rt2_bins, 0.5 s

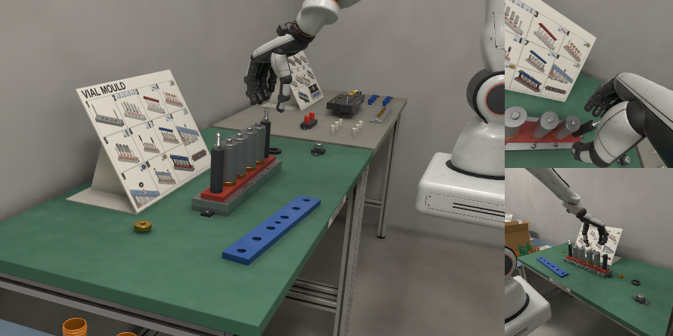R 604 44 217, 2 -6 -100, 93 -37 5, 68, tips 21 22 176, 30 111 178, 5 111 178, -18 112 173, -40 115 156. Base. Camera 64 1378 480, 38 -88 -30, -91 -41 5

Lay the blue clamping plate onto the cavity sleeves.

0 83 212 105 133 129 151 128 128 128 128 128 128 128 128 128 128 128 128 128 128 128 128 128 128 128
